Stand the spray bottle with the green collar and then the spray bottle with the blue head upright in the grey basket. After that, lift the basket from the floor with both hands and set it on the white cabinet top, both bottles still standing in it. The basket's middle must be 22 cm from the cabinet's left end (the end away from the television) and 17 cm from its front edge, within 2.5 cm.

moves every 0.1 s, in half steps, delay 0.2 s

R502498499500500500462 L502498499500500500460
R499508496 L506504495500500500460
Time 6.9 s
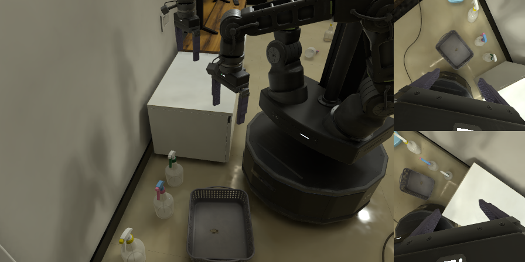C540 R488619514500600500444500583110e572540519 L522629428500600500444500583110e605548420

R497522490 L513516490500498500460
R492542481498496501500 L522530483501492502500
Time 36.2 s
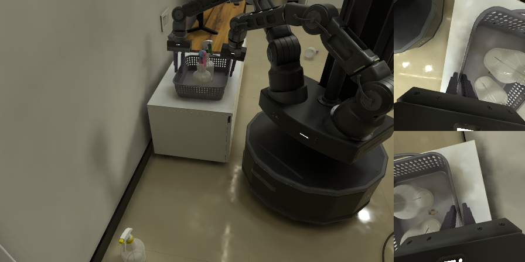C540 R474665565494598483402497519024e559572572 L535664556490598519403486518017e600577485

hold
hold
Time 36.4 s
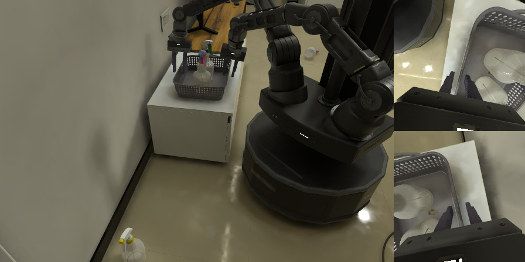C540 R474665565493598484402496519042e559572572 L535664556490598519403486518035e600577485

hold
hold
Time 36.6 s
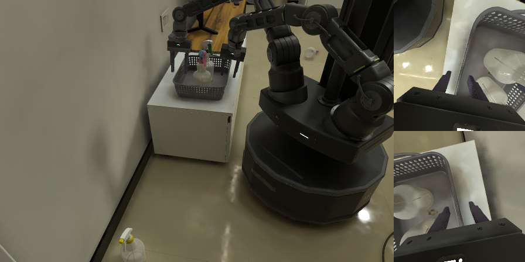C540 R474665565493598484402497519060e559572572 L535665556490598519403486518053e600577485

hold
hold
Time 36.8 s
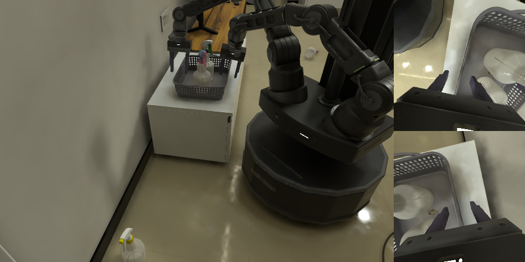C540 R474665565493598484402497519062e559572572 L534665556490598519403486518062e600577485

hold
R501482502 L500482497
R501462504 L501462494
R501436507 L499436493
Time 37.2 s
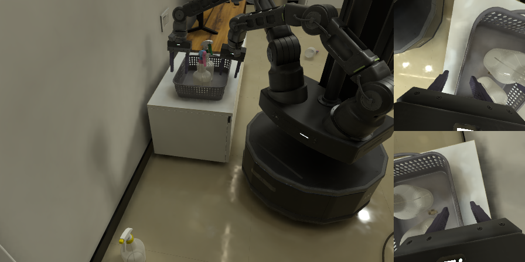C540 R474664565493598484402497519062e559572572 L535664556490598519403486518062e600577485

R502418509e505456461 L500416490
R503408510e498444443 L498406488
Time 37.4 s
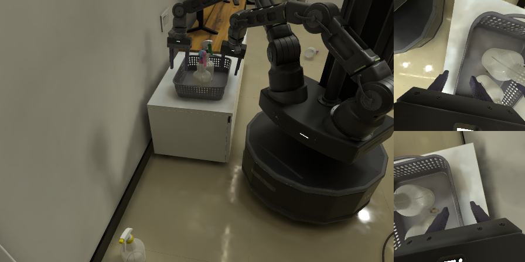C540 R474659566493598484402496519062e560570571 L534659555490598519403486518062e600575484

R502410506e495450443 L498410488
R501430504e494466457 L499430493
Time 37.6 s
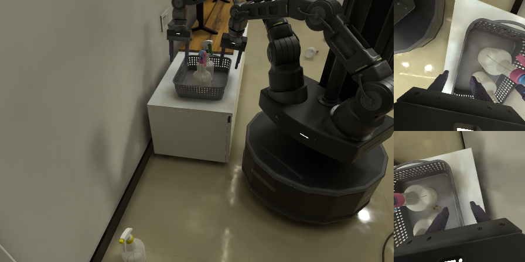C540 R474650567493598484402496519062e561565567 L534649554489598519403486518062e601572483

R501454502e493482472 L499454496
R501476502e497494487 L500478497
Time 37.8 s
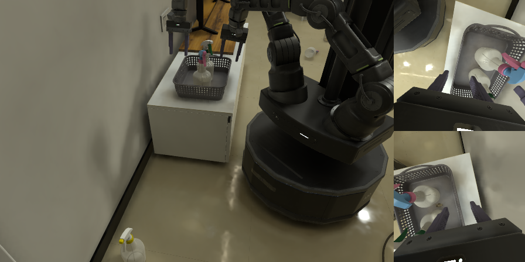C540 R474642568493598484402496519062e560559560 L534642553489598520403486518062e602570481

hold
L502498499
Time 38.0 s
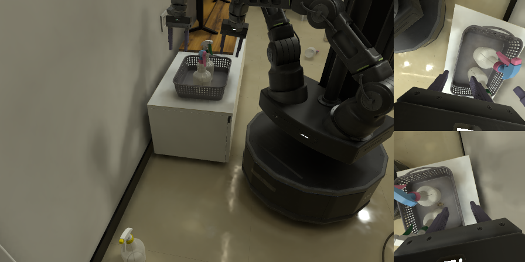C540 R474636568493598484402496519062e560557557 L534636553489598519403486518062e602570480

hold
hold
hold
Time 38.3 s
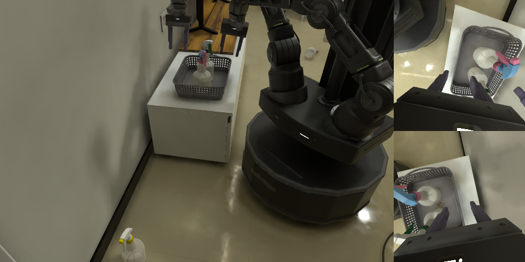C540 R474636568493598484402496519062e559556556 L534636553490598519403486518062e601570480

R503500498
hold
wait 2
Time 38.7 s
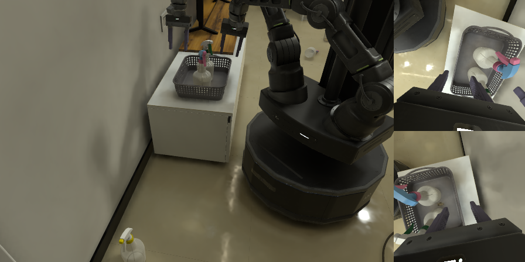C540 R474636568493598484402497519062e559556556 L534636553490598519403486518062e602570480

hold
hold
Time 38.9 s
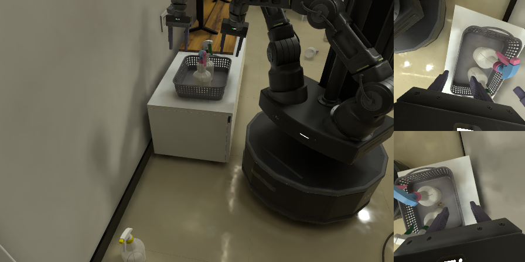C540 R475636568493598484402497519062e559556556 L534636553490598519403486518062e602570480

hold
hold
